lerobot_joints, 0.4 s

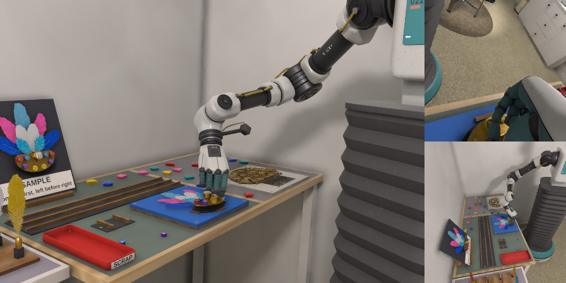R joints -16 54 100 88 -65 -73, 301 -382 47, 0 -1 -100, 33 94 -1, 0, tips 18 36 106, 19 52 107, 6 43 74, -10 40 66, -21 39 59. Torso joints 452. Base. Camera 843 558 391, -48 -86 -18, -88 48 4
{"j1.pos": -16.4, "j2.pos": 54.3, "j3.pos": 100.5, "j4.pos": 87.6, "j5.pos": -65.4, "j6.pos": -73.1, "grip.pos": 0, "thumb_x.pos": 17.7, "thumb_y.pos": 35.9, "thumb_z.pos": 105.9, "index_x.pos": 19.4, "index_y.pos": 52.1, "index_z.pos": 107.2, "middle_x.pos": 6.3, "middle_y.pos": 43.3, "middle_z.pos": 73.5, "ring_x.pos": -10.1, "ring_y.pos": 40.3, "ring_z.pos": 65.5, "little_x.pos": -21.2, "little_y.pos": 38.8, "little_z.pos": 59.3, "t1.pos": 452.2, "forward.pos": 0.0, "left.pos": 0.0, "turn_left.pos": 0.0}

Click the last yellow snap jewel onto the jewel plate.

{"j1.pos": -16.4, "j2.pos": 54.4, "j3.pos": 100.8, "j4.pos": 87.5, "j5.pos": -65.4, "j6.pos": -72.7, "grip.pos": 0, "thumb_x.pos": 17.7, "thumb_y.pos": 41.1, "thumb_z.pos": 106.1, "index_x.pos": 19.4, "index_y.pos": 51.5, "index_z.pos": 106.8, "middle_x.pos": 5.5, "middle_y.pos": 43.3, "middle_z.pos": 74.0, "ring_x.pos": -10.1, "ring_y.pos": 40.4, "ring_z.pos": 66.8, "little_x.pos": -20.7, "little_y.pos": 38.8, "little_z.pos": 59.7, "t1.pos": 452.2, "forward.pos": 0.0, "left.pos": 0.0, "turn_left.pos": 0.0}
